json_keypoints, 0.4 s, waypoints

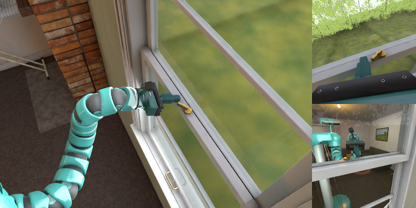R 197 -836 1430, -17 -93 -33, -98 18 0, 0. Camera -237 -552 2115, 53 -25 -81, -44 -90 -1
{"arm": {"points": [218.0, -724.7, 1470.2, 207.2, -837.7, 1430.0, 187.5, -834.1, 1430.1]}}

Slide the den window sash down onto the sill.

{"arm": {"points": [217.7, -725.1, 1455.1, 206.7, -837.2, 1412.6, 187.0, -833.6, 1412.7]}}
